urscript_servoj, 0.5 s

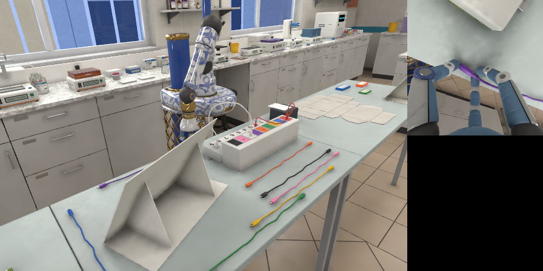R joints 27 46 -29 115 44 30 3, 322 -323 17, 0 -1 -100, -2 -100 1, 26, tips 0 -41 147, 10 6 147, -10 5 147. Torso joints 582. Base. Camera 1217 -991 593, -69 58 -42, 66 75 -4
servoj([0.4681, 0.8010, -0.5067, 2.0059, 0.7641, 0.5166, 0.0610])
rq_move(208)
set_thumb([0.000, -0.041, 0.147])
set_index([0.010, 0.006, 0.147])
set_middle([-0.010, 0.005, 0.147])
set_torso([0.582])
set_base([0.000, 0.000, 0.0000])

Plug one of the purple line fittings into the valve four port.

servoj([0.4667, 0.8023, -0.5054, 2.0087, 0.7664, 0.5063, 0.0595])
rq_move(210)
set_thumb([0.000, -0.046, 0.147])
set_index([0.007, 0.004, 0.147])
set_middle([-0.007, 0.004, 0.147])
set_base([0.000, 0.000, 0.0001])
